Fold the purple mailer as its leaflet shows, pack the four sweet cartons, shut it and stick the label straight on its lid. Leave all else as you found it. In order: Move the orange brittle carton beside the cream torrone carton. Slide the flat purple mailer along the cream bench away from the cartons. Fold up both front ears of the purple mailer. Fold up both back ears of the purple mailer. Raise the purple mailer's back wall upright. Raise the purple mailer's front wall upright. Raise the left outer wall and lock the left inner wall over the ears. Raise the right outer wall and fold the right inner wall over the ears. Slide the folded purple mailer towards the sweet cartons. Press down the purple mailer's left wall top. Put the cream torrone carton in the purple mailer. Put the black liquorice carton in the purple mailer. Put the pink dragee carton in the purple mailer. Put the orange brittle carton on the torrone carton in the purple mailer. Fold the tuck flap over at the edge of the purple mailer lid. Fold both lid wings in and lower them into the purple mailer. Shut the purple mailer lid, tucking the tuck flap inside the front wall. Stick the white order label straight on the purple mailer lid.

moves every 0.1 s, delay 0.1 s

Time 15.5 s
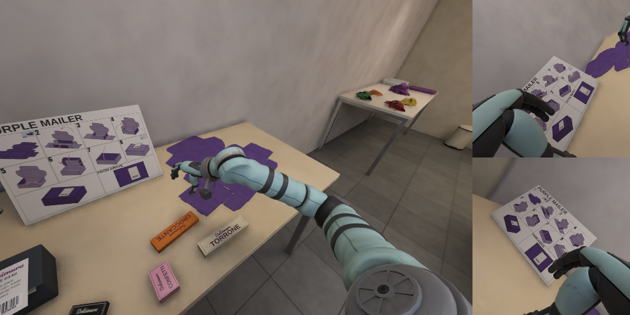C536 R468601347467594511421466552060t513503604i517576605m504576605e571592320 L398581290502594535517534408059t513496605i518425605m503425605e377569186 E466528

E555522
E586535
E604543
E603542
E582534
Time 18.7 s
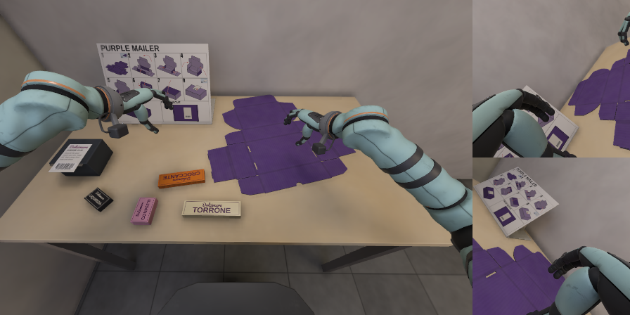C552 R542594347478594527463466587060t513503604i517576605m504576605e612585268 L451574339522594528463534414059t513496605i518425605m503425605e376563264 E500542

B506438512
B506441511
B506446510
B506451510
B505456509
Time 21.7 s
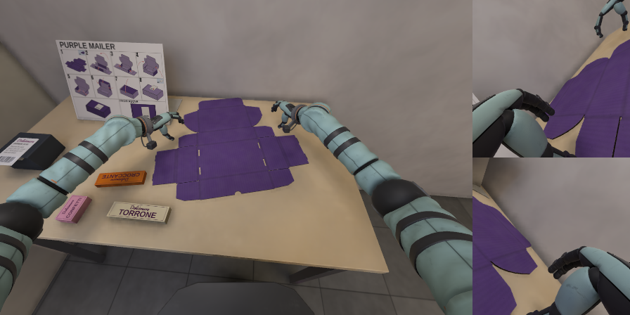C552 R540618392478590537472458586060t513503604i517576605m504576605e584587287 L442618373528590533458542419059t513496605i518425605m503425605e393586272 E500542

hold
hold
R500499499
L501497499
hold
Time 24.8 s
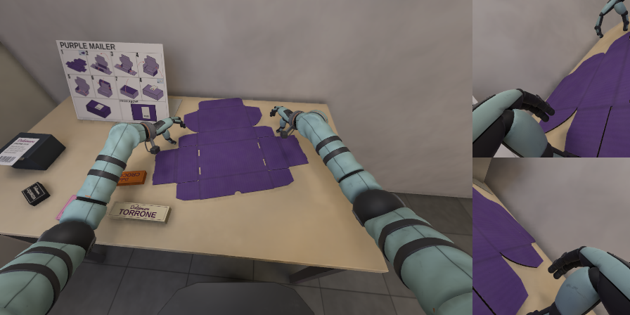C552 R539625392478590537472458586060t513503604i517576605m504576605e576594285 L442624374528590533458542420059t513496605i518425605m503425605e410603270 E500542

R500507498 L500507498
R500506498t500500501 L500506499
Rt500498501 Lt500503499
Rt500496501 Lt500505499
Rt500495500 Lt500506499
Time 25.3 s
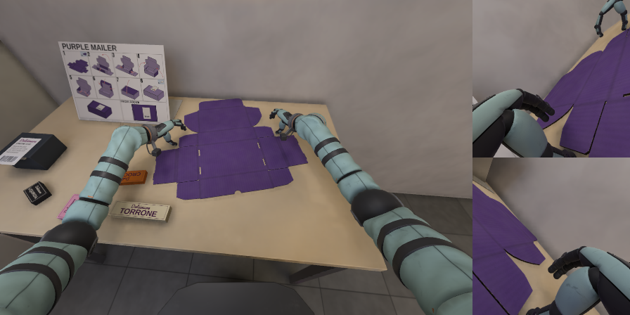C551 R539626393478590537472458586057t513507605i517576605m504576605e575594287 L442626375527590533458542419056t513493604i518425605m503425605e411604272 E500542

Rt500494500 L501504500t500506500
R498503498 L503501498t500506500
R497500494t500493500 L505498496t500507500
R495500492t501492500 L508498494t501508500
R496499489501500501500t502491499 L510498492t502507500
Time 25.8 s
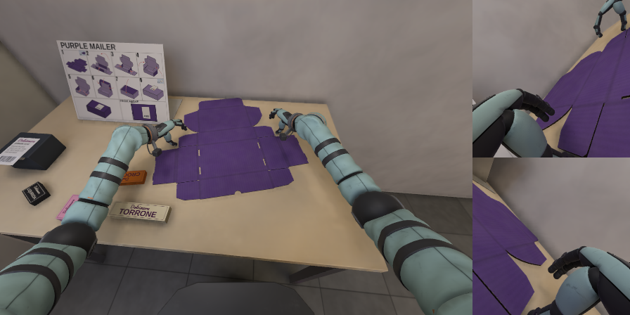C552 R539626391479591536472459587056t511507605i517576605m504576605e576595285 L444626373527591532458541419058t511495604i518425605m503425605e411604269 E500542

R506500486t502491499 L516499492t502506500
R519500486t502491499 L523499493t503505500
R526501486 L527500494
R528501485t500494499 L528501494t504502500
R529502483 L528501493t505500500
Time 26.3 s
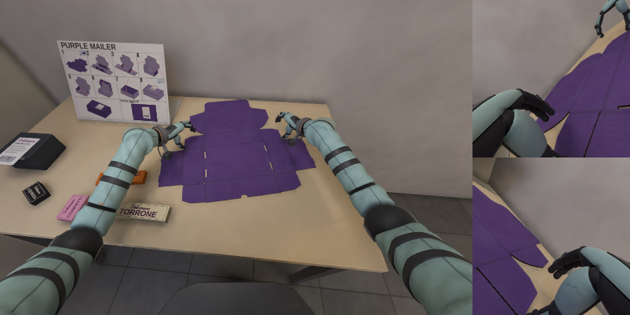C552 R546625384478590537472458586062t514502605i517576605m504576605e583599279 L454625370527590533458542419064t510501604i518425605m503425605e414607268 E500542

R530502481 L529501492t505499500
R530502478t498495499 L529501490t505498500
R530502476 L530501488t505498500
R529501474t498495499 L529500486t505498501
R528501472 L527500485
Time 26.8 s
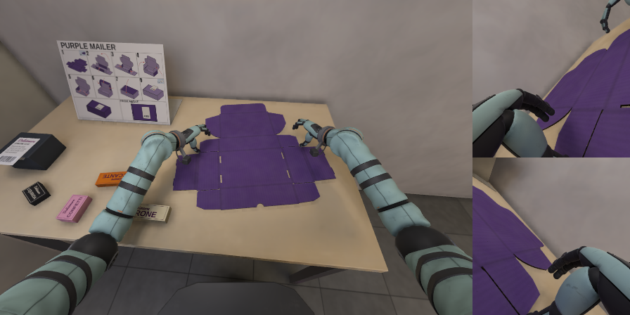C552 R562625373478590537472458586061t513502604i517576605m504576605e596601268 L469626365527591533458542419061t512499604i518425605m503425605e421611266 E500542

R525502469 L525500483t505499501e518510490
R522501468t500496500 L523500482t504499500e517510488
R519501466 L520500480e513510487
R516502465 L517500479
R512502464e513503466 L514499478e502507487
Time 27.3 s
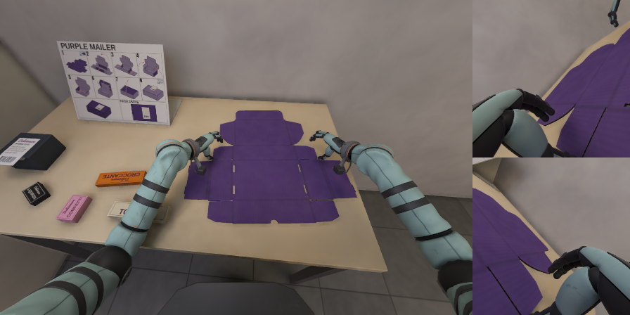C551 R573626359478590537472458586060t511503604i517576605m504576605e609602252 L480626357527590533458542420059t513497605i518425605m503425605e428616261 E500542

R510502463t502494500 L512499477e495505488
R507502462 L509499475e496506486
R505502462t503493500 L507500475e500508483
R502502464t504493499 L504500476e502508482
R500502468 L502499477t502501500
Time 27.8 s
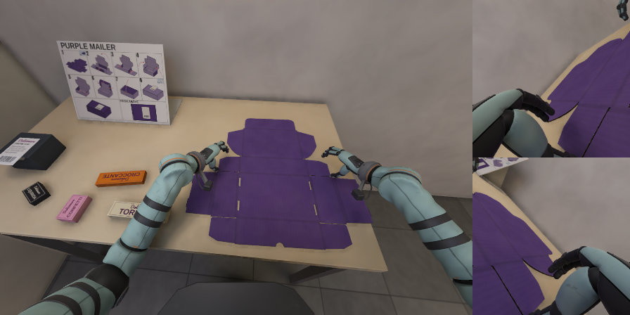C551 R579625337478590537472458586059t511505605i517576605m504576605e616601233 L486626343527590533458542420059t514496604i518425605m503425605e428620253 E500542

R499502473 L500499478
R498501478t504492499 L498499481
R501496489 L496494491t502500501
R504489499t503493500 L494487501
R504477503t501500500 L495477504t499500500
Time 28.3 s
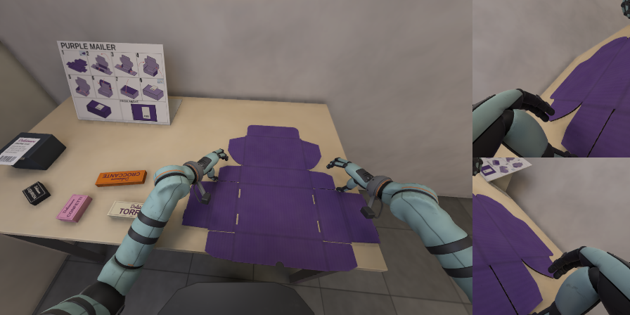C551 R580624327478590537472458586065t515499604i517576605m504576605e618599222 L485624335527590533458542420060t515497605i518425605m503425605e427623245 E500542

R503469502t498504501 L497469503t498500500
R501477500t498505501 L498478500
hold
hold
hold
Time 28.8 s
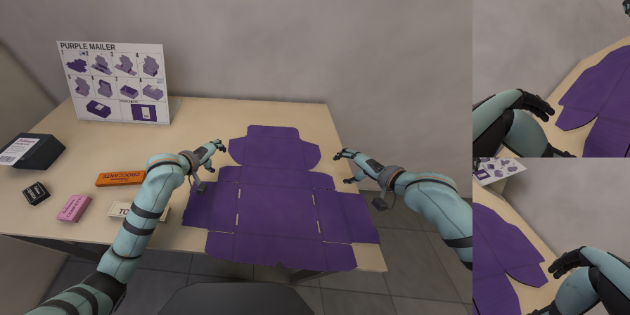C552 R581615328478590537472458586061t513502605i517576605m504576605e622594224 L484615336527590533458542420060t513498605i518425605m503425605e427621250 E500542

Rt499501500
hold
L498499499
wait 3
B497499500
B488498500
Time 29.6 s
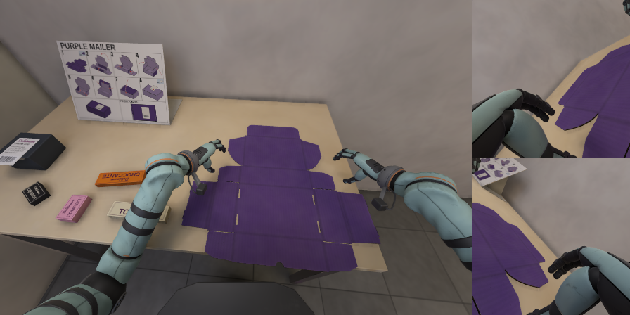C552 R581615328478590537472458586060t513503605i517576605m504576605e622594223 L484615336527590533458542420060t513498605i518425605m503425605e427621250 E500542

R499497497 B475495500
B463493499
B453491499
B445489499
B441488499
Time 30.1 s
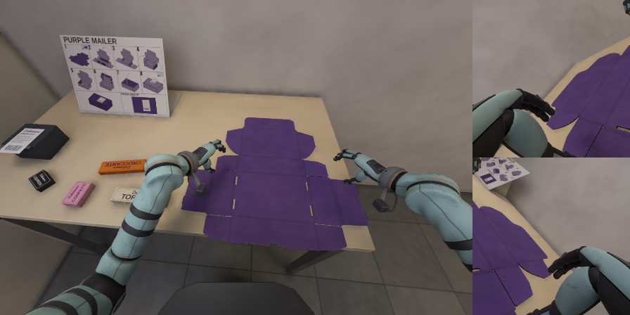C552 R581615327478590537472458586060t513503605i517576605m504576605e622594221 L484615335528590533458542420060t513498605i518425605m503425605e427621248 E500542

B440488499
B441488500
B446489500
B454491499
B464493499
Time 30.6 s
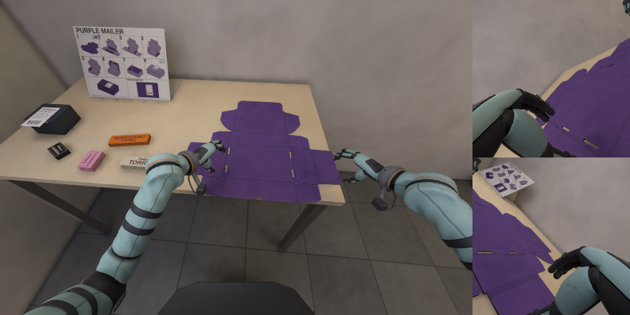C551 R581615328478590537472458586060t513503605i517576605m504576605e621594224 L484615337527590533458542420060t513498605i518425605m503425605e427621251 E500542

B475495500
B488497500
hold
R499501503
hold
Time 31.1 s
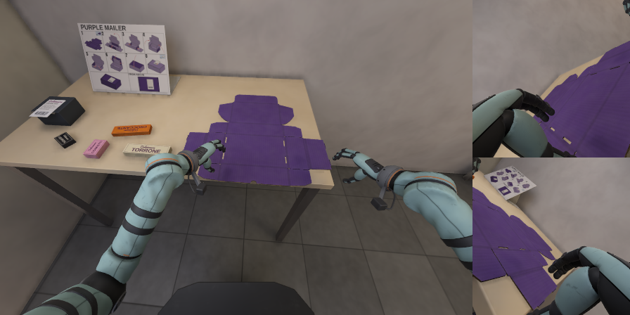C551 R581615329478590537472458586060t513503605i517576605m504576605e621595225 L483615337527590533458542420060t513498605i518425605m503425605e427621251 E500542

hold
hold
hold
hold
hold
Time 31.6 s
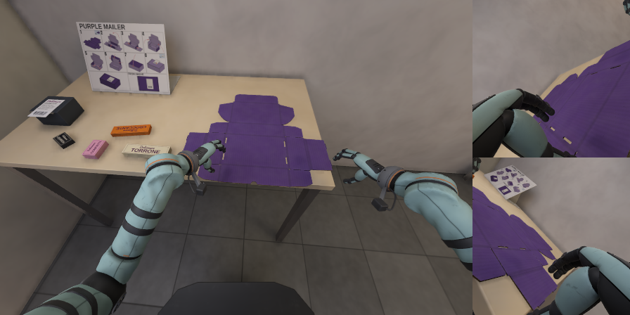C551 R581615328478590537472458586060t513503605i517576605m504576605e622594224 L484615336527590533458542420060t513498605i518425605m503425605e427621250 E500542

hold
hold
Re493510500
Re482524500
Re474531501
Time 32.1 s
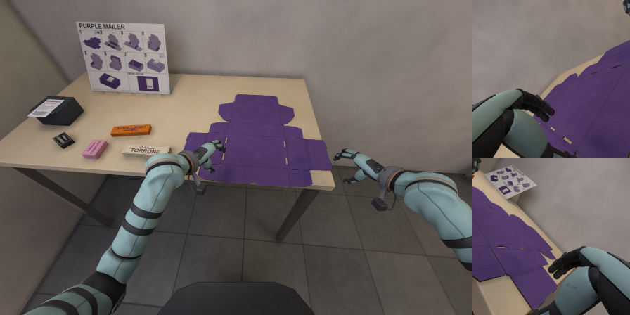C552 R581615328478590537472458586060t513503605i517576605m504576605e620596223 L484615336527590533458542420060t513498605i518425605m503425605e427621250 E500542

Re471531503
Re469528505
Re478519505
hold
hold
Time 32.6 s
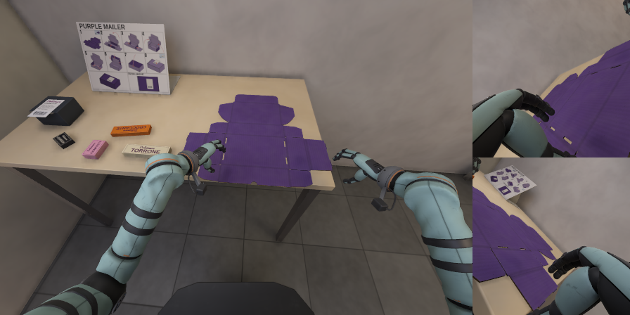C552 R581615328477590537472458586060t513503605i517576605m504576605e606611224 L484615336527590533458542420060t513498605i518425605m503425605e427621250 E500542

hold
hold
R483502510 L482502509
R467505520 L466506519
R462507523e475514528 L461509523
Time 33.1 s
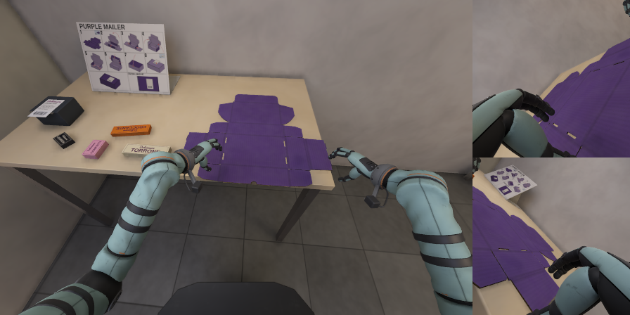C551 R576617331478590537472458586060t512503605i517576605m504576605e604612227 L478616339527590533458542420060t513498605i518425605m503425605e424620251 E500542

R466509520e474513523 L465510520
R479513512 L478514511
R491517504 L491518503
R497516500 L498516500
R499512499 L501511499
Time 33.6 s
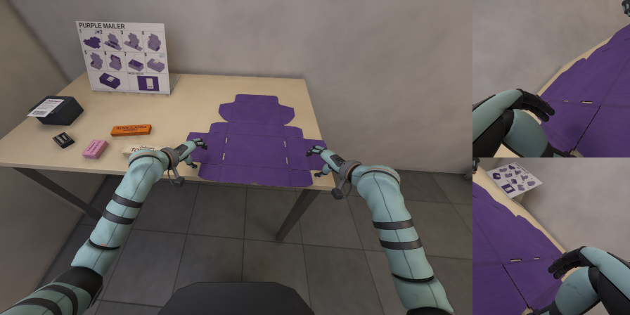C552 R564624338478590537472458586060t512503605i517576605m504576605e594618235 L467625346528590533458542420060t513498605i518425605m503425605e415617251 E500542

R496505499 L504505499
R493503501 L508503500
R492502503500500500500t503497500 L509502501t501502499
R493501502 L508501500500500499500t502502499
R495499501t504497500 L506499500
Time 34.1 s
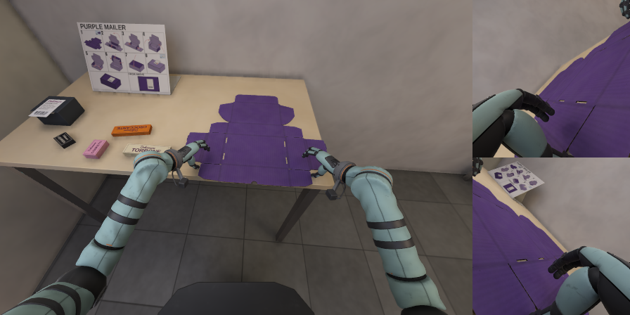C551 R562626339478591536472459586058t510505605i517576605m504576605e593619236 L469626347527591532458542419058t511496604i518425605m503425605e417618252 E500542

R496496500500500502500t505497500 L505495499500500498500t503502500
R496490500500500503500 L504490499500500497500t504501500
R496484499500500503500t507499500 L504484498499500497500t506500501
R494480499500501504500t508502500 L507480498498500496500t508499501
R491478499499501505500t509504501e496500510 L510478498498499495500t509498501
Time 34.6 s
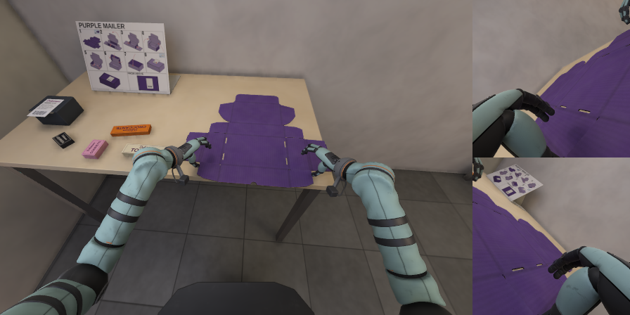C552 R560621339476590535473459587065t508499604i517576605m504576605e593618237 L471621346530590531459541419063t507500604i518425605m503425605e417618252 E500542

R485478501498500507500t511505501e493500513 L515477498498499494500t512496501
R479480502498500507500t513505501 L521479498497500494500t514494501
R475484502498501507500t516507501 L526484498496500493500t517493501e520501509
R471491503498501508500t519508501 L529491498496499492500t519493501
R469499505498501509500t523508501 L532500499497499492500t522493501
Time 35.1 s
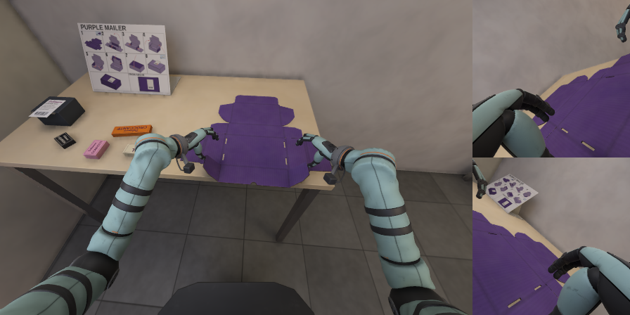C551 R551610341467589532476460588063t501501603i517576605m504576605e591617246 L479610347538589526462540417062t503499603i518425605m503425605e422616260 E500542

R468509507498501509500t524506501 L533510501497499492500t522495501
R470517509499501508500t514499500 L531515503497499493500t511503500e513505497
R473513505500501508500t506495500 L527512500498499493500t505505500e505501499
R477512500499501507500t504496500 L522512495498499493500t503504500e499499500
R480515497499500507500t500496500 L519516494498500493500t500504501e499500498
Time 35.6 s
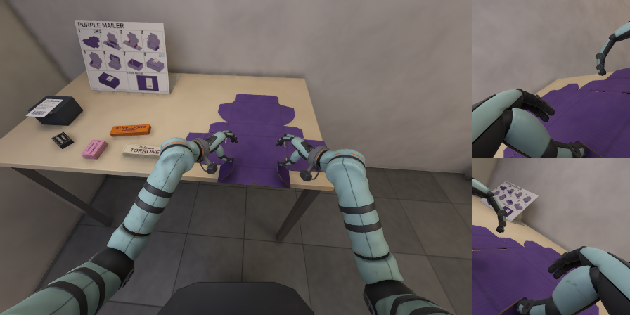C552 R535615341455585528483461591056t527507604i517576605m504576605e580620246 L495615344549585520468539414056t527494604i518425605m503425605e430617259 E500542

R485521499498500507500t497496501 L515521497497500493500t496504501
R489524501498500506500t495496501 L511523499497500494500t494503501
R494516501499500504500t493496501 L506515500498500497500t493502500
R500502500500500500500t493497500 L500502500500500500500t493501500
R509487501502500493500t491498500 L492488503504500506500t491501500
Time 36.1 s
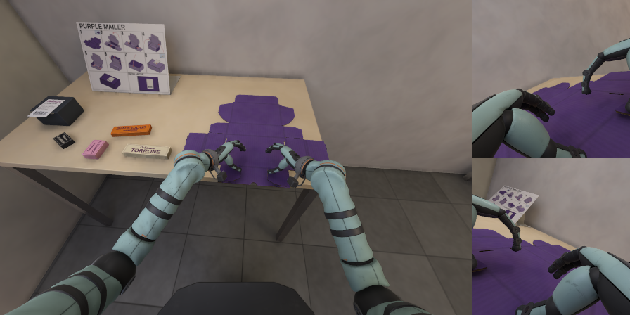C551 R529624342447581525486462592060t525503605i517576605m504576605e574623244 L502624345556581516471538412060t523498605i518425605m503425605e431618258 E500542

R516475506505500488500t490498500e508495514 L485475508507500511500t490501500
R516474517506500487500t490500499 L486473519507500512500t490500499
R514480528505500487500t492501499 L490480530507500512500t494499499
R518487534504500490500t497502500 L488488536506500509500t499499500
R523493535503501493500t501501500 L484493538504500507500
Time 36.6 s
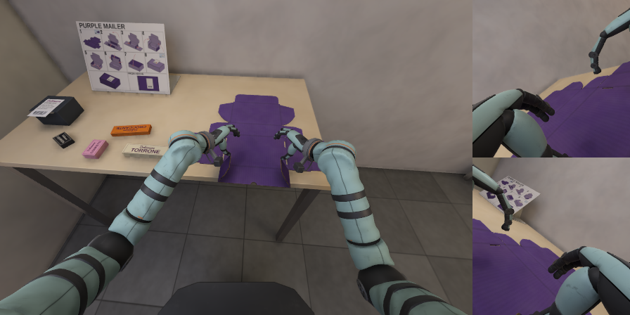C552 R537614352465588532478459588061t511502604i517576605m504576605e578619253 L495614355540588526463541416060t510497604i518425605m503425605e429612267 E500542

R527496534502501494500 L479496538503499505500t502500500
R529497532502500495500 L476497537503499504500
R530498531502500496500 L475498537503500504500e500479520
R531499532502500496500 L475499537503500504500e504479520
R531500532502501496500 L476500537502500503500
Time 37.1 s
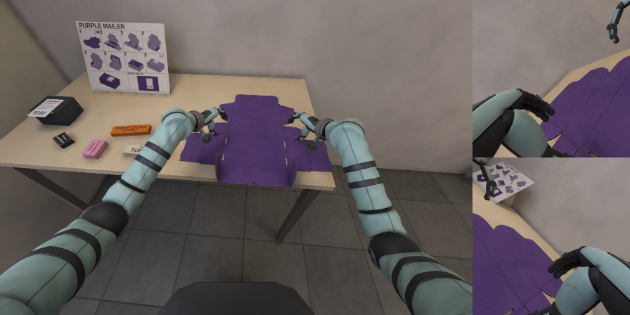C552 R553614371473590535474458587060t512503604i517576605m504576605e585609267 L483613377532590530460542419060t512497604i518425605m503425605e426601280 E500542

R530502532502501496500 L476502537502499503500
R528508531 L477509536502499503500
R525513528 L480514532
R514510516501500499500 L489510518
R504503504
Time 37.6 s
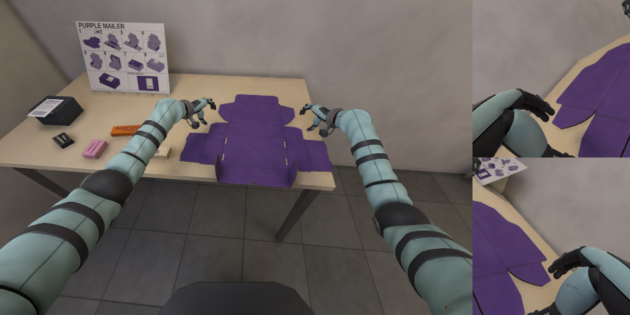C552 R568618388477590536472458586060t512503604i517576605m504576605e587597279 L471618396528590532458542419060t512497604i518425605m503425605e431585291 E500542

L499498497
hold
hold
hold
L501498497
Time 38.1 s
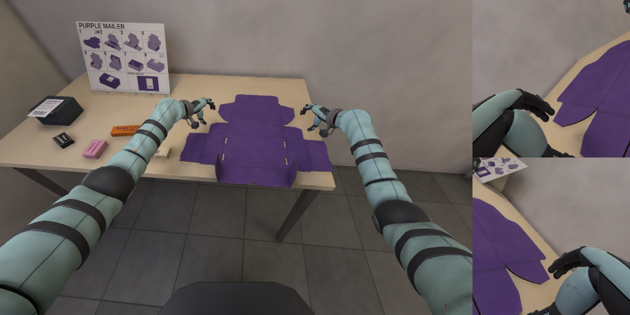C552 R569619388478590537472458586060t512503604i517576605m504576605e586596280 L470619397528590533458542419060t512497604i518425605m503425605e433584293 E500542

hold
hold
L500498497
hold
hold
R499507496 L499507495
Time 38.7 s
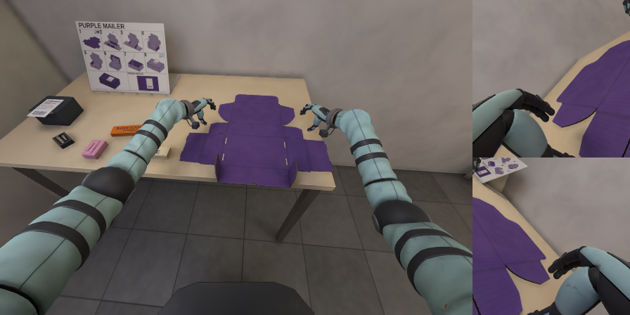C552 R569619388478590537472458586060t512503604i517576605m504576605e586596280 L471619396528590533458542419060t512497604i518425605m503425605e433584292 E500542

R498515493 L499515493
R497514493 L500515492
R496510494 L502510493
R493505493 L504504492
R491500490 L505500488
